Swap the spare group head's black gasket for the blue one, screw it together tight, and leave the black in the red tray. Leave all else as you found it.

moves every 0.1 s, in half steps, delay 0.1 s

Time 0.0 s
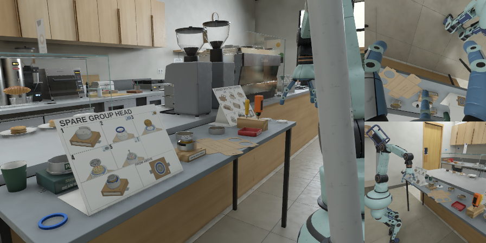C511 R621535514501600500425501434142t500418647i571541647m429541647e595454434

hold
B501499500
B502497500
B504493500
B507490500
B509486500
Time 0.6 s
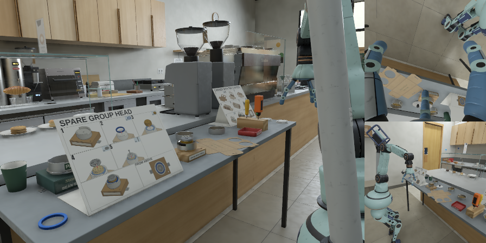C511 R621535516501600501425501434142t500418647i571541647m429541647e596454435

B511483500
B513480500
B515478499
B517475499
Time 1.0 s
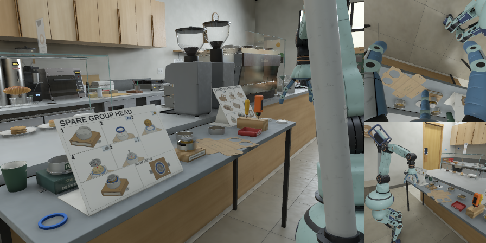C511 R624535524501600501425501434142t500418647i571541647m429541647e598454443

B519472500
B520470500
B521468500
B523466499
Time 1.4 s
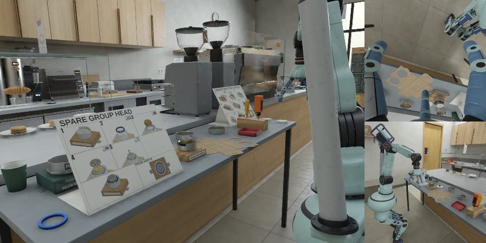C511 R628535538501600501424501434142t500418647i571541647m429541647e602454457

B524465499
B524464500
B525463500
B526461499
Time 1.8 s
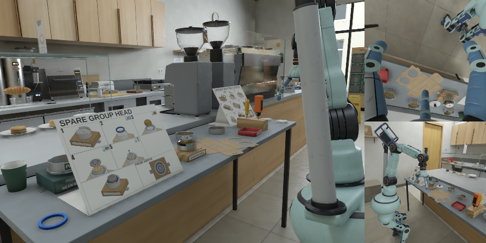C511 R632535556501600500424501435142t500418647i571541647m429541647e606454475

B526461499
B526461500
B526462500
B525462499
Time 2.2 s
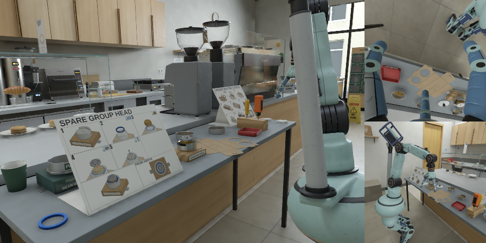C511 R638535576501600500424501435142t500418647i571541647m429541647e612454495

B525462499
B524464500
B523465500
B522467500
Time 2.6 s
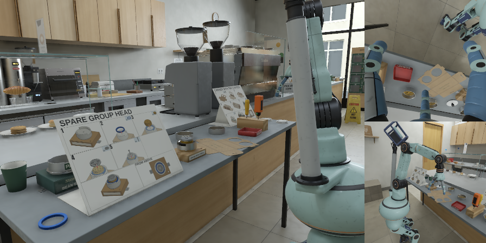C511 R643535595500600500424501435142t500418647i571541647m429541647e617454514

B521468499
B520471499
B518473500
B516476500
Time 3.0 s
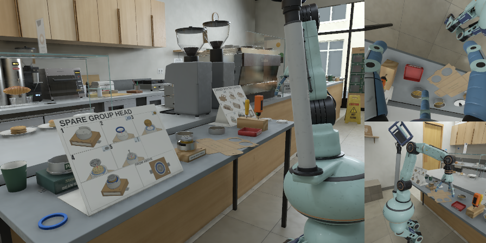C511 R648535611500600500424501435142t500418647i571541647m429541647e622454530

B515478500
B513481500
B510485500
B508488499
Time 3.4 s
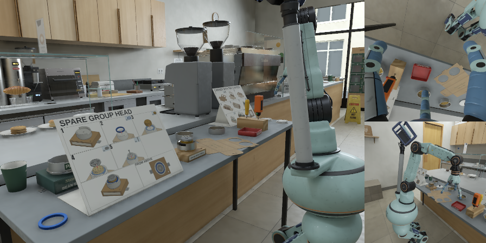C511 R651535623500600500424501435142t500418647i571541647m429541647e625454542

B506491500
B504494500
hold
hold
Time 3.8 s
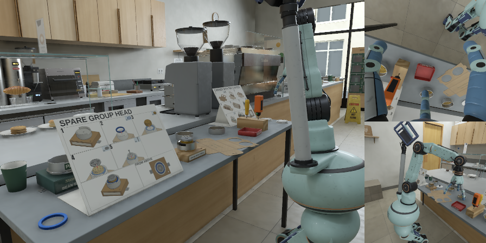C511 R652535627500600500424501435142t500418647i571541647m429541647e626454546

hold
hold
hold
hold
